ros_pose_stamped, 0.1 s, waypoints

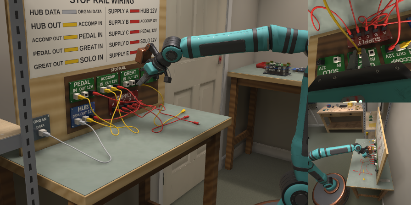R 723 -174 1039, 59 -39 -71, 56 83 0, 12. Base. Camera 577 1347 1374, 6 -96 -27, -100 -6 1
pose: {position: {x: 0.7225, y: -0.1741, z: 1.0392}, orientation: {x: 0.268, y: 0.884, z: -0.112, w: 0.367}}
gripper: {position: 0.0118}
base: {forward: 0.0000, left: 0.0000, turn_left: 0.000}

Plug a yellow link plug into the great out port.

pose: {position: {x: 0.7414, y: -0.1869, z: 1.0392}, orientation: {x: 0.269, y: 0.883, z: -0.113, w: 0.367}}
gripper: {position: 0.0000}
base: {forward: 0.0000, left: -0.0007, turn_left: 0.000}
